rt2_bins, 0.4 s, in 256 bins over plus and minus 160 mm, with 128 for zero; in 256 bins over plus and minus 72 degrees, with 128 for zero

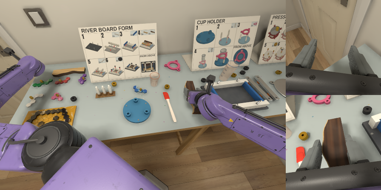R 582 66 76, 70 45 -55, 54 -84 0, 51. L 175 901 108, -11 91 -41, 99 6 -14, 69. Base. Head 34 52. Camera 113 43 547, 51 35 -78, 56 -83 0

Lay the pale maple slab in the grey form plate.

0 128 128 128 128 128 128 144 160 114 123 119 122 154 68 128 128 128 128 128
